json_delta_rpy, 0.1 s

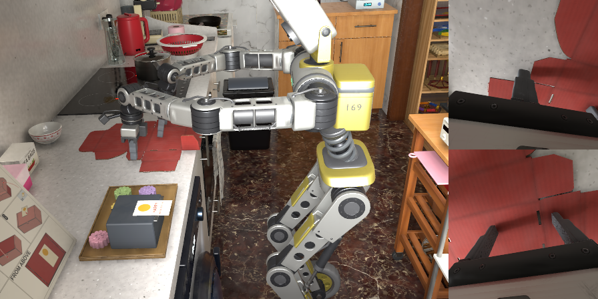R 573 -106 16, 22 2 -98, 8 -100 0, 99. L 612 128 27, 10 1 -100, 7 -100 0, 0. Base. Camera 174 1309 684, 11 -88 -47, -99 -10 -5

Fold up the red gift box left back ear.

{"right": {"grip": 0.91}, "left": {"position": {"x": 0.6, "y": -1.4, "z": -3.3}}}
